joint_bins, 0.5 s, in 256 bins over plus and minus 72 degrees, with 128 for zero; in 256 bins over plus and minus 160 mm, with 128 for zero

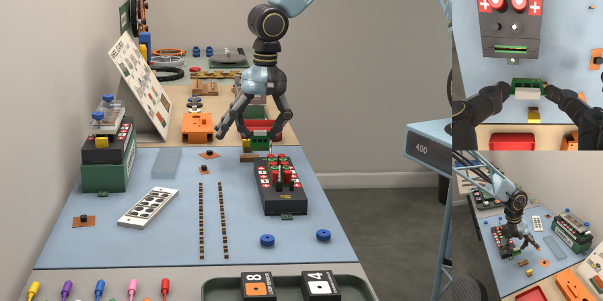R joints 96 33 61 125 -43 44 14, 421 -373 97, 4 -2 -100, 94 -35 4, 44, tips 0 -35 176, 30 104 172, 0 32 178, -30 106 172. Torso joints 477. Camera 1043 862 558, -37 -86 -35, -92 39 0

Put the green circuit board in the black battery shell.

128 122 131 137 130 123 134 49 128 128 128 128 125 129 128 128 128 128 128 128 128
